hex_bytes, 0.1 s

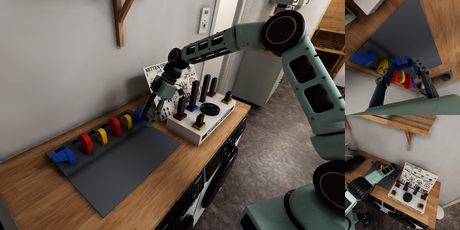R -70 463 614, -41 88 -23, 50 1 -87, 59. Base. Camera 604, 5 58 81, 100 -9 0

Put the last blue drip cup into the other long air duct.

8797BA6F084D7FB8A6980800800800
